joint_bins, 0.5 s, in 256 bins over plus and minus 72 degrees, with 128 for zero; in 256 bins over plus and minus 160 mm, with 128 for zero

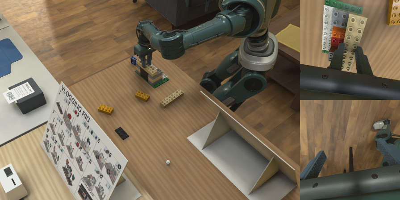R joints 55 84 -82 125 71 -70 -37, 308 -358 83, 0 -1 -100, -99 16 0, 110. L joints 88 51 -109 106 83 -70 23, 431 232 99, 0 0 -100, 55 83 0, 25. Torso joints 391. Base. Camera 51 1377 1144, 21 -65 -73, -95 -30 0

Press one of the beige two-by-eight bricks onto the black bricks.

128 127 128 127 128 127 128 255 124 126 127 124 126 131 127 33 127 128 128 128
